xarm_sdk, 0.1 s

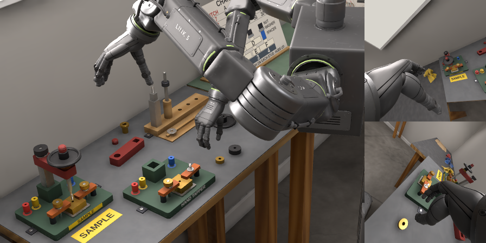R 362 -74 93, 0 0 -100, 46 89 0, 38, tips 13 14 104, 20 65 105, 5 64 105, -8 34 55, -18 33 50. L 440 310 472, 0 0 -100, -100 0 0, 81, tips 13 10 103, 18 -89 104, 3 -90 105, -11 -90 102, -24 -88 86. Base. Camera 3 1350 1010, 26 -83 -50, -96 -26 -7
right.set_servo_cartesian([361.7, -73.6, 92.9, -179.8, 0.0, 152.7])
right.set_gripper_position(398)
right.move_thumb(12.6, 14.1, 104.0)
right.move_index(19.8, 64.7, 105.0)
right.move_middle(4.8, 64.2, 105.1)
right.move_ring(-8.3, 33.9, 55.1)
right.move_little(-18.0, 33.0, 50.0)
left.set_servo_cartesian([440.4, 310.2, 471.9, -180.0, -0.2, -89.9])
left.set_gripper_position(850)
left.move_thumb(12.6, 10.4, 103.3)
left.move_index(17.7, -89.0, 104.3)
left.move_middle(3.3, -89.5, 105.2)
left.move_ring(-10.5, -90.1, 102.1)
left.move_little(-23.7, -87.9, 85.7)
base.move(0.0, 0.0, 0.0)

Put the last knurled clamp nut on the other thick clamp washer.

right.set_servo_cartesian([352.0, -96.0, 77.5, -180.3, 0.1, 160.2])
right.set_gripper_position(396)
right.move_thumb(12.4, 14.6, 104.0)
right.move_index(19.8, 65.0, 105.0)
right.move_middle(5.1, 63.3, 104.5)
right.move_little(-17.9, 33.1, 50.1)
left.set_servo_cartesian([440.5, 310.3, 471.9, -180.0, -0.2, -89.9])
base.move(-0.1, -0.1, 0.0)
